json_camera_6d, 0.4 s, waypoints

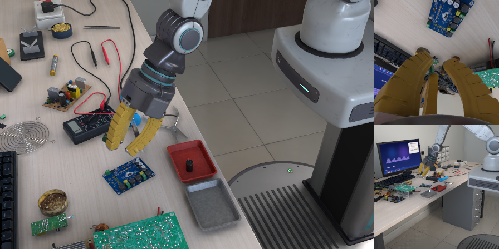R -127 40 778, -47 82 33, 87 49 2, 22. Camera 645, 0 -76 -65
{"arm": {"position": [-0.127, 0.040, 0.778], "rotation": [0.145, -0.297, 0.944, 0.872, 0.490, 0.021], "gripper": 0.022}}

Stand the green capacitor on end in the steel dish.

{"arm": {"position": [-0.081, 0.054, 0.761], "rotation": [0.591, 0.253, 0.765, 0.580, 0.525, -0.622], "gripper": 0.019}}
